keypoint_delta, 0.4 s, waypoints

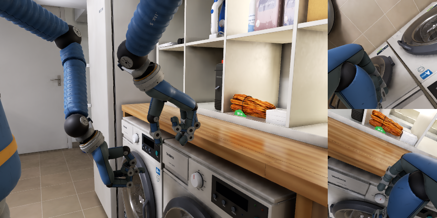R 22 225 816, -6 98 17, 92 -2 39, 55, tips 26 34 198, 41 115 199, 11 116 199, -19 65 106. L -94 399 963, 90 25 35, 24 -97 6, 0, tips 37 -70 129, 32 -77 199, 10 -70 120, -18 -64 107. Camera 1162, 0 15 99, 100 0 0

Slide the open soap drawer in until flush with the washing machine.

done
